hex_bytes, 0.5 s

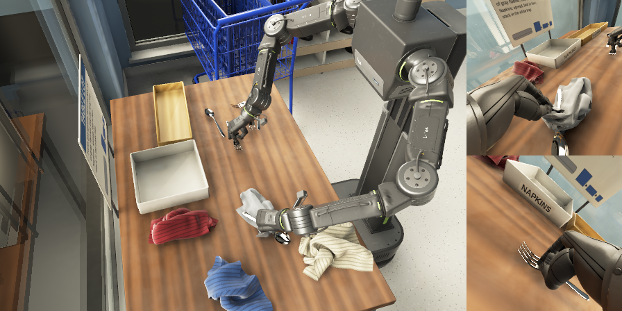R -21 1091 1072, 1 100 -7, -97 -1 -25, 0, tips 17 37 68, 15 40 104, 5 36 62, -9 34 55, -19 32 51. L 74 1014 658, 6 90 42, 98 2 -18, 0, tips 13 -37 103, 18 -42 105, 4 -39 106, -11 -38 102, -23 -39 91. Base. Camera 1906, -2 74 68, 100 3 0

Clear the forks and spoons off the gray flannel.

6487F37E4800800800FFF800800800800800800800800800800800800800800800800800800800800800FFF800800800800800800800800800800800800800800800800800800
